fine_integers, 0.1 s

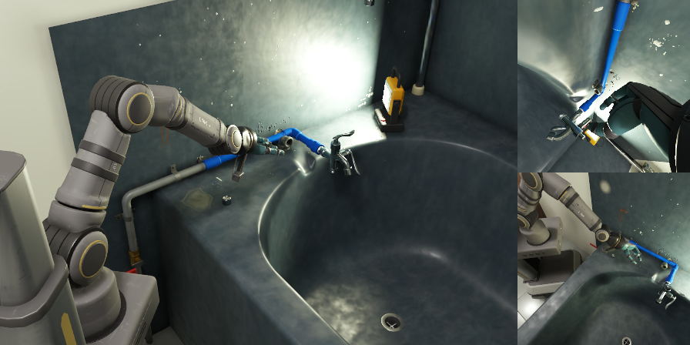R 597 -279 662, 39 -82 -42, 82 52 -24, 17, tips 13 19 104, 13 60 106, 5 37 62. Camera -579 -432 1442, 80 13 -58, 17 -99 0
59661,-27898,66156,8766,19242,-8716,1693,1275,1870,10428,1307,5986,10554,492,3662,6201

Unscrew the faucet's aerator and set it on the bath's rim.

61983,-36013,67263,5742,17517,-9384,1702,1286,1867,10429,1314,5962,10578,484,3661,6210
